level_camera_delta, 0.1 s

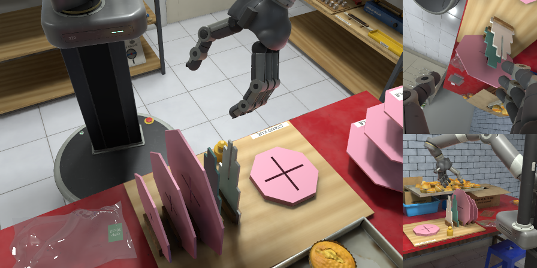R 38 430 530, -49 85 -19, 69 24 -68, 111, tips 0 -69 176, 30 66 178, 0 66 178, -30 66 178. Camera 789, 0 74 68, 100 0 0

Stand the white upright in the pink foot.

R523545498492510495501t500500500i500500500m500500500r500500500
